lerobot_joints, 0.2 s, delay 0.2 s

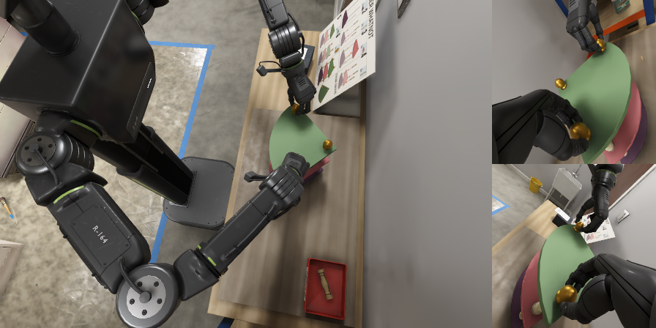R joints 82 44 -94 99 97 -48 -24, 514 -87 267, 0 -2 -100, 28 96 -1, 19, tips 13 21 104, 20 54 105, 6 53 105, -8 35 47, -18 35 43. L joints 102 46 -120 109 76 -33 25, 515 121 267, -2 1 -100, -70 71 2, 19, tips 13 -21 104, 20 -53 105, 4 -53 105, -9 -36 47, -18 -35 43. Torso joints 925. Base. Camera 491 -308 941, -14 32 -94, 98 17 -8
{"right_j1.pos": 82.4, "right_j2.pos": 43.8, "right_j3.pos": -94.0, "right_j4.pos": 98.7, "right_j5.pos": 96.8, "right_j6.pos": -47.5, "right_j7.pos": -24.4, "right_grip.pos": 24, "right_thumb_x.pos": 12.8, "right_thumb_y.pos": 21.4, "right_thumb_z.pos": 104.3, "right_index_x.pos": 20.5, "right_index_y.pos": 53.7, "right_index_z.pos": 105.2, "right_middle_x.pos": 5.6, "right_middle_y.pos": 52.7, "right_middle_z.pos": 104.6, "right_ring_x.pos": -8.0, "right_ring_y.pos": 35.2, "right_ring_z.pos": 47.3, "right_little_x.pos": -18.3, "right_little_y.pos": 35.0, "right_little_z.pos": 43.0, "left_j1.pos": 102.2, "left_j2.pos": 46.4, "left_j3.pos": -120.4, "left_j4.pos": 109.1, "left_j5.pos": 75.5, "left_j6.pos": -33.1, "left_j7.pos": 25.4, "left_grip.pos": 24, "left_thumb_x.pos": 12.6, "left_thumb_y.pos": -21.1, "left_thumb_z.pos": 104.0, "left_index_x.pos": 20.0, "left_index_y.pos": -53.3, "left_index_z.pos": 104.9, "left_middle_x.pos": 4.5, "left_middle_y.pos": -52.6, "left_middle_z.pos": 104.7, "left_ring_x.pos": -8.5, "left_ring_y.pos": -36.0, "left_ring_z.pos": 46.9, "left_little_x.pos": -18.3, "left_little_y.pos": -34.9, "left_little_z.pos": 43.1, "t1.pos": 925.2, "forward.pos": 0.0, "left.pos": 0.0, "turn_left.pos": 0.0}

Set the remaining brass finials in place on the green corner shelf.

{"right_j1.pos": 83.0, "right_j2.pos": 43.3, "right_j3.pos": -97.0, "right_j4.pos": 114.1, "right_j5.pos": 48.6, "right_j6.pos": -58.9, "right_j7.pos": 59.6, "right_grip.pos": 5, "right_thumb_x.pos": 13.4, "right_thumb_y.pos": 33.0, "right_thumb_z.pos": 101.2, "right_index_x.pos": 18.9, "right_index_y.pos": 46.7, "right_index_z.pos": 103.3, "right_middle_x.pos": 5.3, "right_middle_y.pos": 48.1, "right_middle_z.pos": 103.0, "right_ring_x.pos": -8.1, "right_ring_y.pos": 34.9, "right_ring_z.pos": 47.5, "right_little_x.pos": -18.1, "right_little_y.pos": 35.0, "right_little_z.pos": 42.9, "left_j1.pos": 88.9, "left_j2.pos": 42.3, "left_j3.pos": -103.0, "left_j4.pos": 87.7, "left_j5.pos": 123.7, "left_j6.pos": -55.5, "left_j7.pos": -64.6, "left_grip.pos": 6, "left_thumb_x.pos": 14.0, "left_thumb_y.pos": -31.8, "left_thumb_z.pos": 101.3, "left_index_x.pos": 19.1, "left_index_y.pos": -47.9, "left_index_z.pos": 103.7, "left_middle_x.pos": 4.6, "left_middle_y.pos": -46.7, "left_middle_z.pos": 102.7, "left_ring_x.pos": -9.0, "left_ring_y.pos": -35.4, "left_ring_z.pos": 47.2, "left_little_x.pos": -17.8, "left_little_y.pos": -34.4, "left_little_z.pos": 43.5, "t1.pos": 925.3, "forward.pos": 0.0, "left.pos": -0.1, "turn_left.pos": 0.0}
